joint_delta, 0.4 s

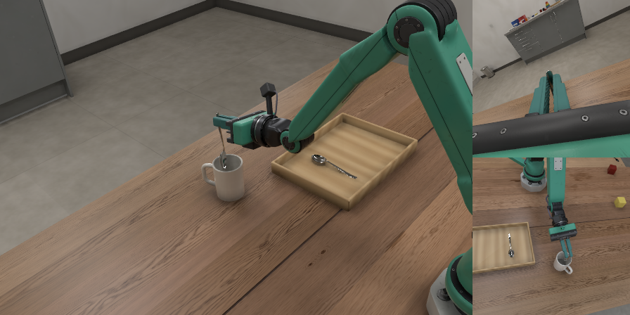R joints -48 28 119 -46 -168, 410 455 200, 66 73 -18, 70 -68 -20, 8. Camera -502 373 749, 81 5 -58, 0 -100 -8

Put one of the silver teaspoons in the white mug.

R500601495404500492
